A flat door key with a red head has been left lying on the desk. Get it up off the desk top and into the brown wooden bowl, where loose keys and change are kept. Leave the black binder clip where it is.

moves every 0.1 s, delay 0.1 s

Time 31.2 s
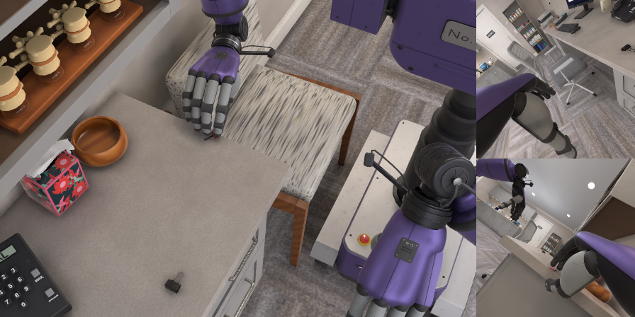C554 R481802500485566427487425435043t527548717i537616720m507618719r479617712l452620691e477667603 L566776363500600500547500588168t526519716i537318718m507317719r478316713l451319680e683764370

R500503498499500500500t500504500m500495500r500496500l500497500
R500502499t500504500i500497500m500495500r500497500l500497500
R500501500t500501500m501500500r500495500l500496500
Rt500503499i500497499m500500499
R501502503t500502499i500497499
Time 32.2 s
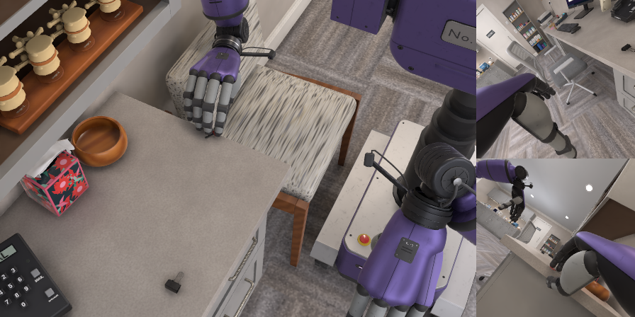C554 R481803502484565425487424437030t527557716i537611720m507614719r479607712l452610691e475671604 L566776363500600500547500588168t526519716i537318718m507317719r478316713l451319680e683764370

R500500500
R501499500
R501499500
R500499500i500497499m500499499
R500498500
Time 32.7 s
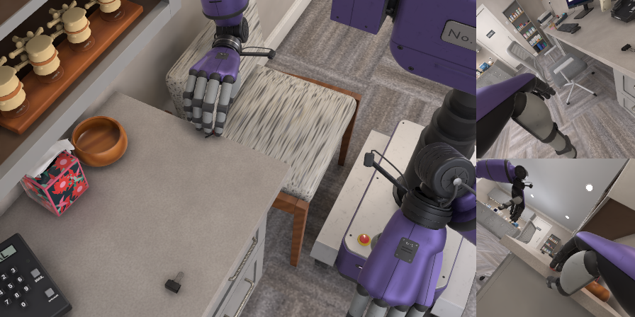C554 R481803501485565426487424436028t527557716i537609719m507613719r479607712l452610691e476670604 L566776363500600500547500588168t526519716i537318718m507317719r478316713l451319680e683764370

R500497500m500499500
R500497499
R501497499i500499500
R501496500t500502500i500498500l500499500
R500496500t500503500m500499500r500499500
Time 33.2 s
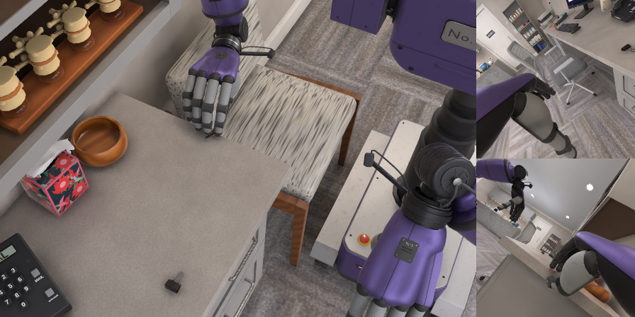C554 R481802500485565426487424436026t527557716i537607719m507612719r479607712l452610691e476669604 L566776363500600500547500588168t526519716i537318718m507317719r478316713l451319680e683764370

Rt499503502i500495501m500493501r500496500l500495500
R501499501t499500502i500498501m500496501l500495500
R501498502t499502501i500496500m500495500r500496500l501495500
R501497503t500505500i500495500m500494500r500496500l501495500
Rt500506500i500495500r500496500l500495500
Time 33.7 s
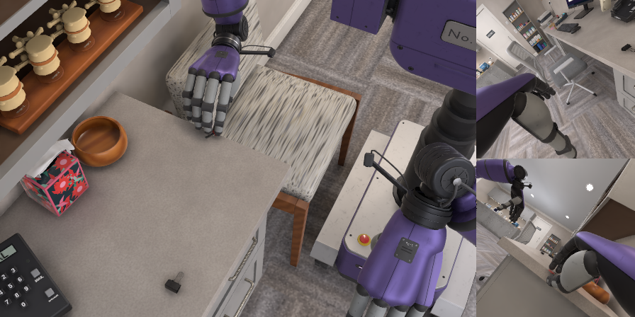C554 R481800500485565426487424436017t526560718i537602719m507605719r479602712l452604691e477667603 L566776363500600500547500588168t526519716i537318718m507317719r478316713l451319680e683764370

R501498502t500506500i500495500m500494500r500496500l500495500
Rt500506500i500495500m500494500r500496500l500495500
R502498502t500506500i500495500m500494500r500496500
R502498502t500506500i500495500m500494500r500496500
Rt500506498i500496499m500498499r500494500l500497500
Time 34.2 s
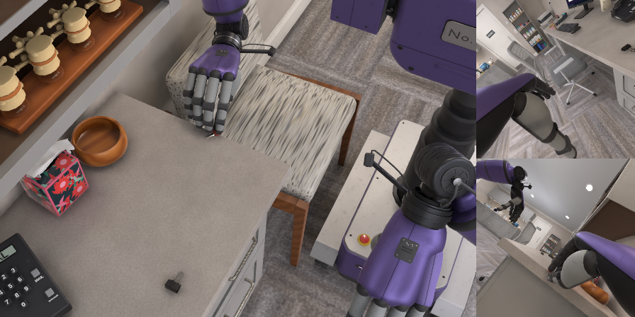C554 R481800501485565426487424436000t526569718i537595720m507595720r479595713l452596691e477666603 L566776363500600500547500588168t526519716i537318718m507317719r478316713l451319680e683764370

hold
Rt501507498i499494498m500498499r500495500l500496500
R500499501
hold
Rr500504500l500502500
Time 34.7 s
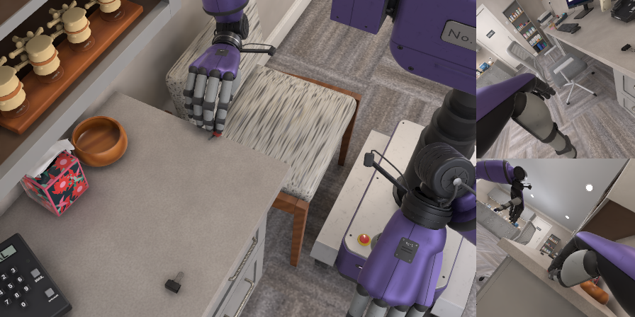C554 R481799501485565426487424436000t526575717i536590719m507592719r479588713l451591691e477666603 L566776363500600500547500588168t526519716i537318718m507317719r478316713l451319680e683764370

Rt501502499l500504500
R501499501i500499499
R502498502i500498499
R502496503t501505499i500497499
R502494503i500496499m500499500
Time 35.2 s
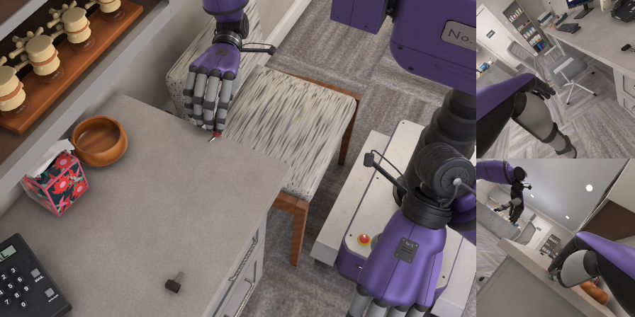C554 R481799501485565426487424436000t525574717i537592719m507591719r479592713l451595691e477666603 L566776363500600500547500588168t526519716i537318718m507317719r478316713l451319680e683764370

R501492502t502506498i500495498
R501491502i499495498e501494495
R501489502e502491494
R501486501t502509497i499493498m500498499
R501483500t502502500i500497499m500501500
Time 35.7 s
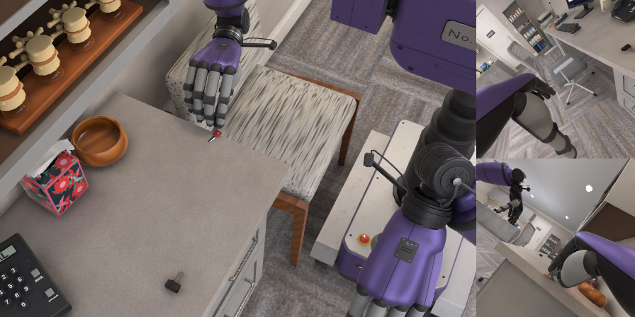C554 R482794502484565426487424436000t525574717i537592719m507591719r479592713l451595691e479661601 L566776363500600500547500588168t526519716i537318718m507317719r478316713l451319680e683764370

R501481501t502501500m500501500
R500483501i500498499
R499485500t502501499
R500490499
Rt501501499
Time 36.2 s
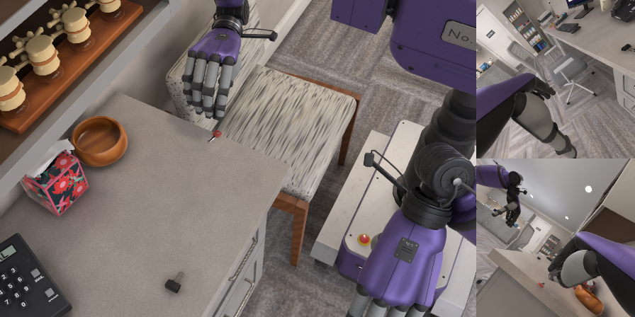C554 R481785501485566426486425436000t525573717i537592719m507592719r479592713l451595691e484650599 L566776363500600500547500588168t526519716i537318718m507317719r478316713l451319680e683764370

R501499501
hold
hold
R501501502t501499500i500501500m500502500r499502500l500503500
R501503503499500500500t501490501i500510501m500510501r499510501l500511500
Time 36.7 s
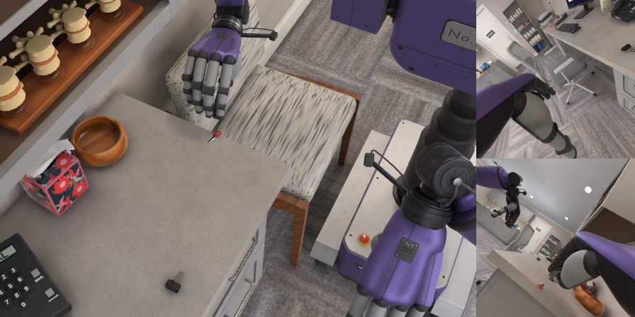C554 R482785501485565426487424436000t525573717i537592719m507592719r478592713l451595691e485650599 L566776363500600500547500588168t526519716i537318718m507317719r478316713l451319680e683764370

R501506503t501481501i500515501m500516500r500511499l500517500
R501509503t501481501i500515500m500516500r501511499l500515500
R501511503499500500500i500511499r500512500l500510500
R501512503t500496500i500506500
R501514502i500502500
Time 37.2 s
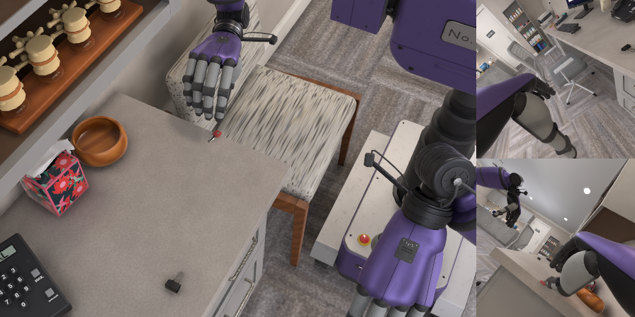C554 R482788502485564425487423438032t526552718i537610719m507611719r478608712l451615691e482655601 L566776363500600500547500588168t526519716i537318718m507317719r478316713l451319680e683764370

R501514501r500501500
R500513501500500500500
R499512501
R499512500500500501500
R499511498t501501500
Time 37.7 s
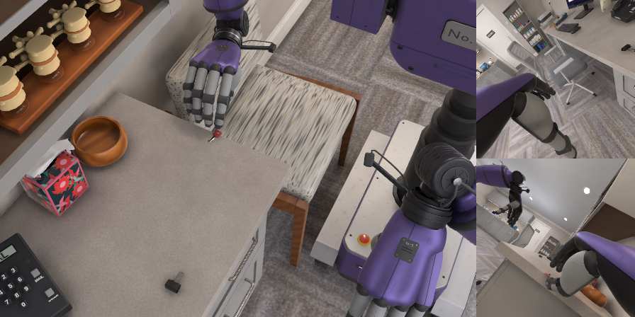C554 R482797502485563424487422438034t526551718i537612719m507611719r478613713l451616691e478665603 L566776363500600500547500588168t526519716i537318718m507317719r478316713l451319680e683765370

R499510497500501500500
R498508497
R498507497
R498506497
R499505498
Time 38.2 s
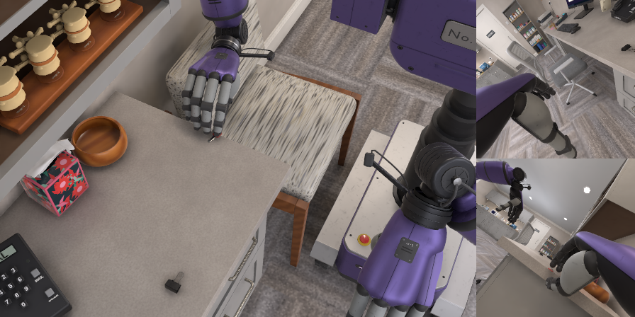C554 R480802500484563424487422439033t526552718i537612719m507611719r478613713l451616691e476671605 L566776363500600500547500588168t526519716i537318718m507317719r478316713l451319680e683764370

R500504500
R500504501
R500503501
R501503502i499499500
R502502504
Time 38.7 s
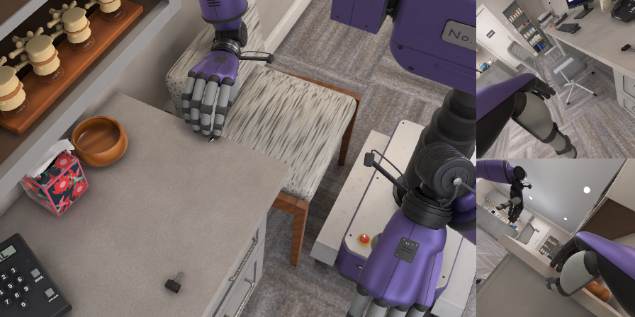C554 R480804499484562423487422439034t526552718i537613720m507612719r478613713l451616691e475674605 L566776363500600500547500588168t526519716i537318718m507317719r478316713l451319680e683764370

R503502506m500499500
R503502507i500497499
R503502506i500496499
R502501504r500499500l501499500
Rt500503499r500495500l501494500
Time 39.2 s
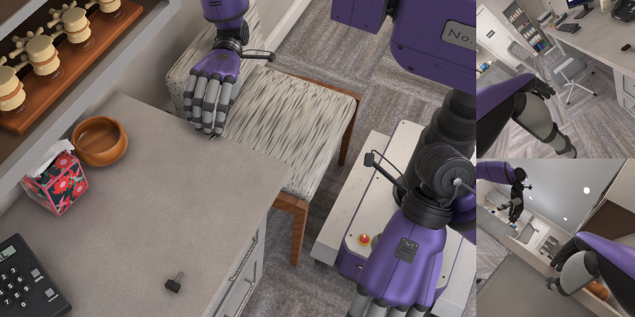C554 R481804502484562423487422439036t526552718i537614720m507614720r478613713l451616691e475674605 L566776363500600500547500588168t526519716i537318718m507317719r478316713l451319680e683764370

R501500501t500506499i500495499m500497499
R500499500t500505499
R500499500
R500499500
Rt500501500i500496499r500499500
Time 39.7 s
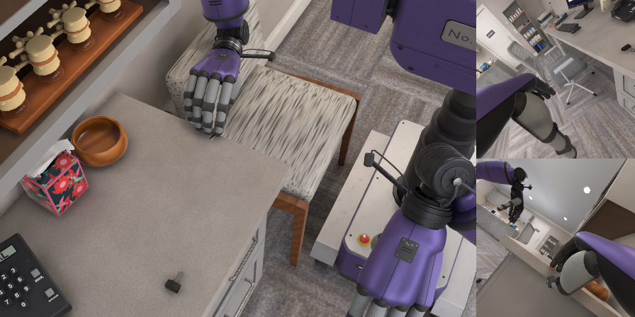C554 R481803501484563424487422439028t527558716i537612720m507611719r478608713l452611691e475674605 L566776363500600500547500588168t526519716i537318718m507317719r478316713l451319680e683764370

Rm500499500
Rr500499500l500499500
Rt500501500m500499500r500499500
hold
Rt500501500m500499500r500499500
Rt500501500i500496500m500498500l500499500
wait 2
Ri500497499
R500500500
R500499500
R500498499e498500496
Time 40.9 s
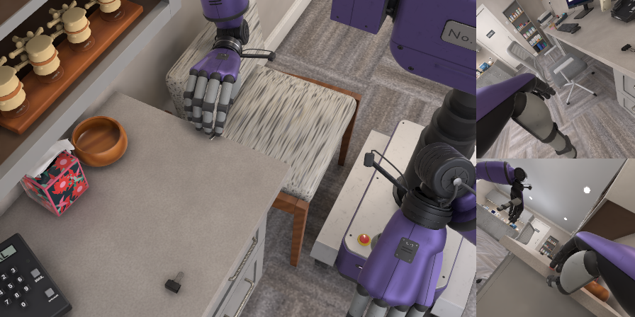C554 R481803501484562424487422439024t527560717i537610720m507609719r478606713l452609691e475673605 L566776363500600500547500588168t526519716i537318718m507317719r478316713l451319680e683764370

R500497499t500502499i500496499m500499499r500498500l500499500
Rt500502500
R501497500m500499500r500499500
R501496500i500499500
Rt500501500i500499500m500499500l500499500
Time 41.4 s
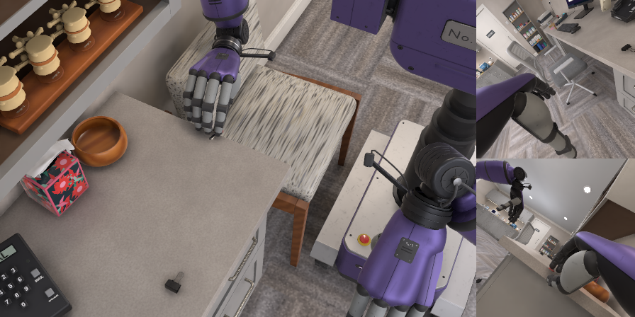C554 R481802500484563424487422439020t527561716i537606719m507608718r478604713l452608691e475672604 L566776363500600500547500588168t526519716i537318718m507317719r478316713l451319680e683764370

R501498500t500502500i500498500m500498500r500499500
R500498501t499501501i500498501m500496501r500495500l500495500
R500497501t499501501i500498501l500495500
R501497501t499502501i500496500m500495500r500495500l500495500
R501498501t500504501i500494500m500494500r500495500l500495500
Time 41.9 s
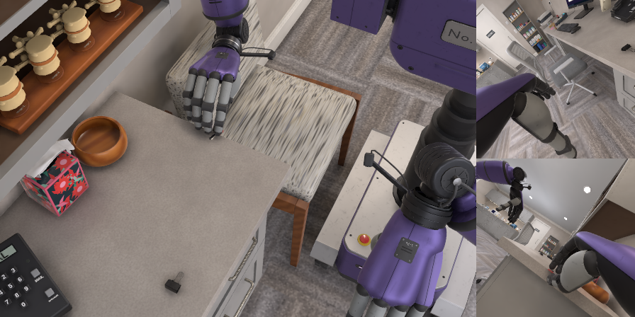C554 R481801500484563424487422439016t526563717i537604720m507604720r478600713l452603691e475670604 L566776363500600500547500588168t526519716i537318718m507317719r478316713l451319680e683764370

R501498502t500504500i500495500m500494500r500495500l500495500
Rt500506500i500495500m500494500r500495500l500495500
R501498501t500506500i500494500m500494500
R500498501t500502499i500498499m500498499r500498500
Rt501512495i499493497m500498498
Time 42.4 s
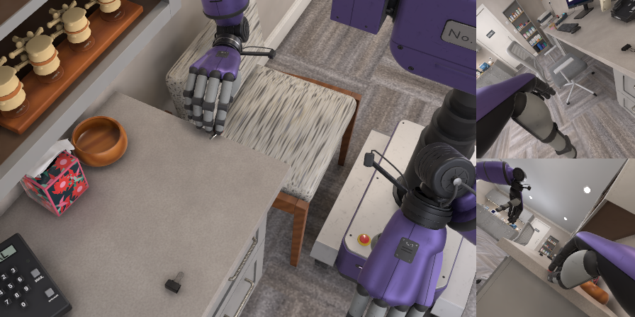C554 R481800500484563424487422439003t526568718i537598720m507596720r478593713l451596691e476669604 L566776363500600500547500588168t526519716i537318718m507317719r478316713l451319680e683764370

Rt502522491i499488495m500496497
Rt503527490i499484494m500494497
Rt504522492i499483493
Ri498481493r500499500l500499500
R500501502
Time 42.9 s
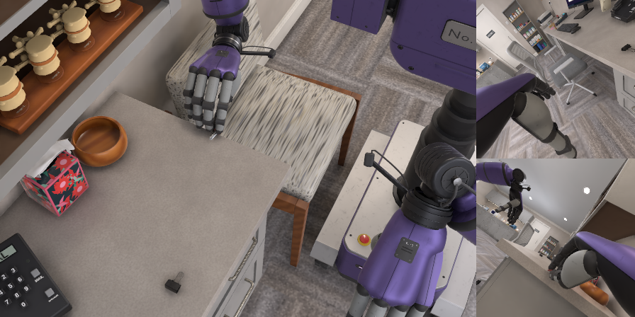C554 R481799500484562424487422439000t525578715i538598720m507591717r478592713l451595691e476669604 L566776363500600500547500588168t526519716i537318718m507317719r478316713l451319680e683764370

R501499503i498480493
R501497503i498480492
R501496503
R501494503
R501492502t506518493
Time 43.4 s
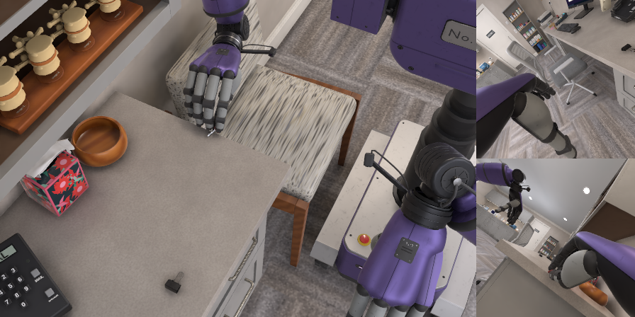C554 R481798501484563424487422439000t525578715i537596719m507591717r478591713l451594691e476667603 L566776363500600500547500588168t526519716i537318718m507317719r478316713l451319680e683764370

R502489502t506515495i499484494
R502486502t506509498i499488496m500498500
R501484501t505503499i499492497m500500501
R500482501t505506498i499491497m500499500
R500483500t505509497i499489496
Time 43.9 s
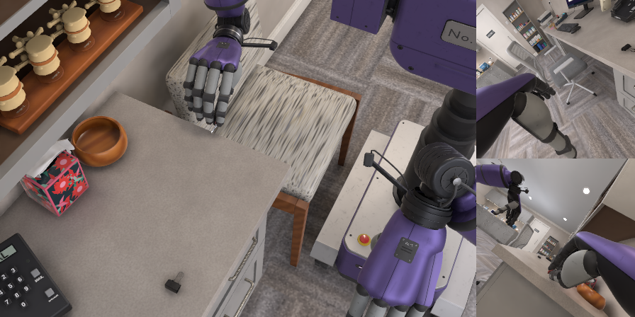C554 R482792501484563424487422438000t525576716i537595719m507591718r478591713l451594691e480660602 L566776363500600500547500588168t526519716i537318718m507317719r478316713l451319680e683764370

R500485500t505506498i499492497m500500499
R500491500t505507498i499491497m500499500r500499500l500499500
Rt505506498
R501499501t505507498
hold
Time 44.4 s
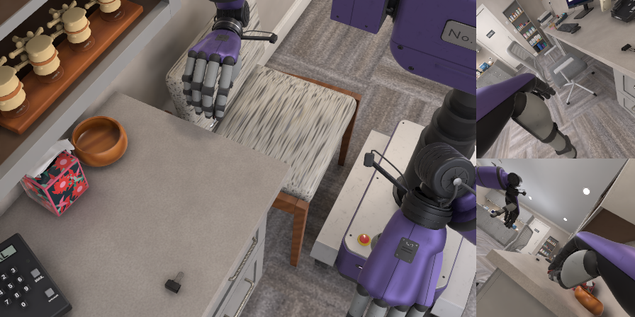C554 R481786501484563424487423438000t525575716i537594719m507591718r478590713l451594691e483653600 L566776363500600500547500588168t526519716i537318718m507317719r478316713l451319680e683764370

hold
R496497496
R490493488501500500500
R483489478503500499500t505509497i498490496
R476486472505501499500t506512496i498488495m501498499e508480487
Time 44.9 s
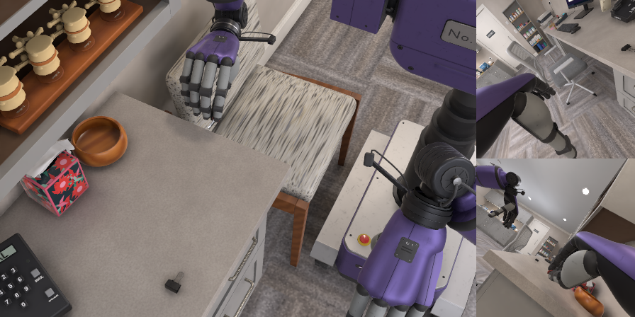C554 R479785498484563424486423438000t525574716i537594719m507591718r478590713l451593691e484652600 L566776363500600500547500588168t526519716i537318718m507317719r478316713l451319680e683764370

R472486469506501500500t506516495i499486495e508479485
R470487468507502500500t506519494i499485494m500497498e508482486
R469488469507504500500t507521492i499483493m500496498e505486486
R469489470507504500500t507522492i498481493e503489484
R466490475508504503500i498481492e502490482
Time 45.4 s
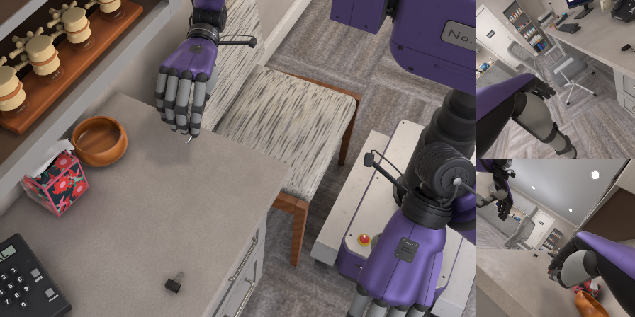C554 R464780481487573433483432429000t525576716i537594719m507590718r478590713l451593691e490640592 L566776363500600500547500589168t526519716i537318718m507317719r478316713l451319680e683765370

R463491482509505505500t508521492m500495498r500499500l501499500e503491486
R460491490509505507500i498480492e502497501
R459492497509505508500e501506514
R458493503509505507500e500505510
R458493507509505507500e497507509
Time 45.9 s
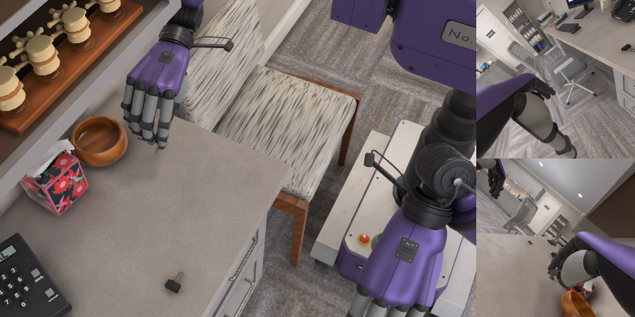C554 R443778472479584450482447417000t525577716i538594719m507590718r478589713l452592691e495633590 L566776363500600500547500588168t526519716i537318718m507317719r478316713l451319680e683764370

R458492510509505507500e495507505
R459494513509505507500e493510506
R460495514508505506500e491510501
R463496514508504506500e491504488
R468495514507504506500e492498479
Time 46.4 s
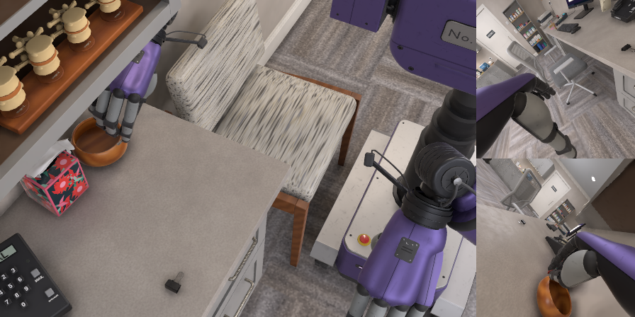C554 R420777477469590470479462410000t525577716i538594719m507590718r478589713l452592691e496635597 L566776363500600500547500588168t526519716i537318718m507317719r478316713l451319680e683765370

R474495512505504505500t509521492i497479492l500499500e492497476
R481495510503503504500e492497476
R487497507502502503500e491499479
R493498505501501502500e491500480
Rt510518494i498481492m501496498r500499500e492501483
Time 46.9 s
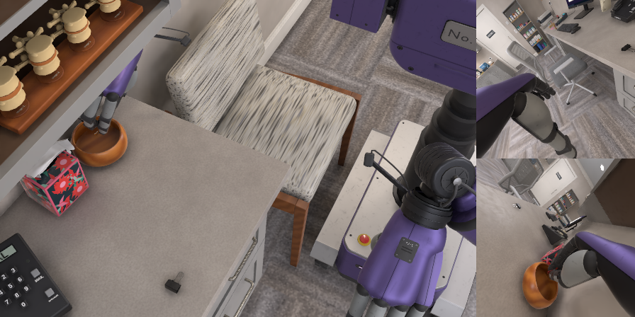C554 R406776483463591480477470408000t525577716i537594720m507590718r478589713l452591691e496633594 L566776363500600500547500588168t526519716i537318718m507317719r478316713l451319680e683764370

R500498502t510515495i498482492
Rt509512496i499484493m501498499
Rt507510497i499487495m500499500
Rt506508498i499489496
Rm500499500
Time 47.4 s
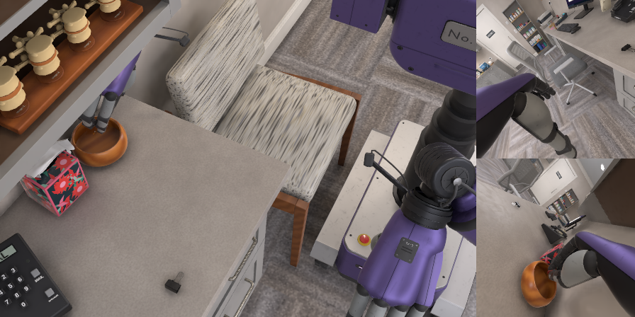C554 R406776483462590480477470407000t526575717i537594719m507590718r478588713l452591691e497632592 L566776363500600500547500588168t526519716i537318718m507317719r478316713l451319680e683765370

R500498502
hold
hold
R500499501
hold
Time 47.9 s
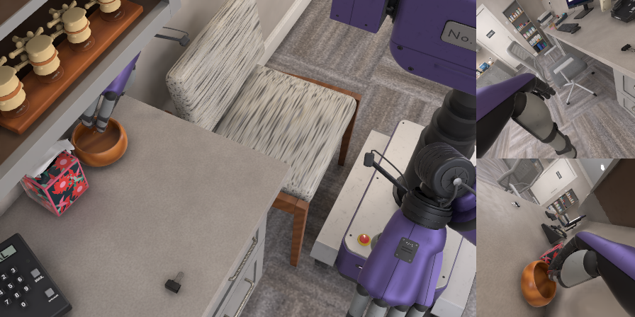C554 R406776483462590480477470407000t526574717i537594719m507590718r478588713l452591691e497632592 L566776363500600500547500588168t526519716i537318718m507317719r478316713l451319680e683765370

R500500500501500500500
R499504499503501499500
R499509498504501499500
R499514498505501499500t506510497
R499516498504502499500t506513496i499487495m500498499
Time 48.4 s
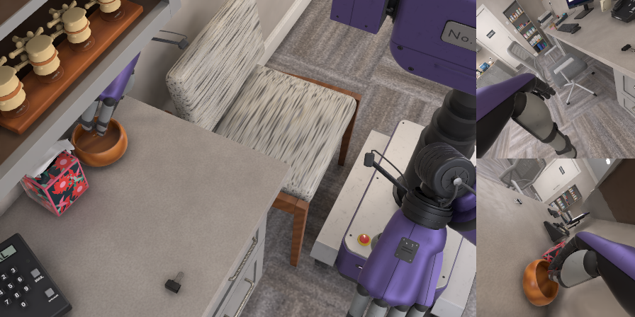C554 R405780482463592485475475406000t526574717i537594719m507590718r478588713l452591691e495632589 L566776363500600500547500589168t526519716i537318718m507317719r478316713l451319680e683765370

R499516499503502499500t506516494i498485494m500498498
R500515500502501500500t507519493i498484494m500497498
R500512502502500500500t507521492i498482493m500496498
R501509501501500500500t508523491i499480492
R501506501e488508484
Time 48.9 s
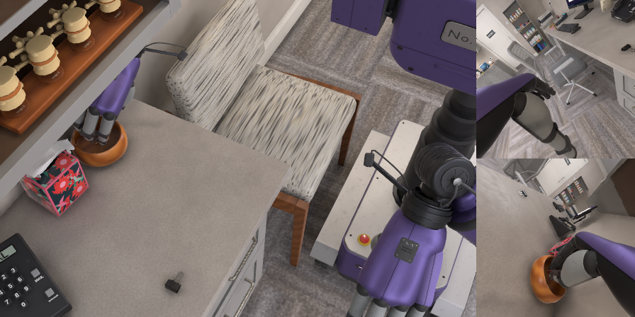C554 R405788482465593492472482406000t526576716i537595720m507589718r478588713l452591691e492632577 L566776363500600500547500589168t526519716i537318718m507317719r478316713l451319680e683765370

R501504501e489509490
R500501501500500500500t507515495i498482493m500497499e491508491
Rt506508498i498486495m500499500e492507491
Rt506506498i498488495
Rt506508498m501500500
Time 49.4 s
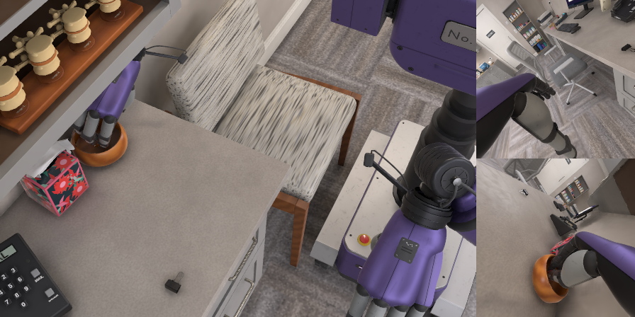C554 R405790482465594492472482406000t526574717i538594720m507589718r478588713l452591691e490633576 L566776363500600500547500588168t526519716i537318718m507317719r478316713l451319680e683765370

Rt504506498i499493497
Rt501502499i500499500m499500500
R501498502t499500500i500501501m499501500r500501500l500501500
Rt500498500i500502500m500503500r500503500l500503500
R500498501t500497500i500503499m500504500r500504500l500504500
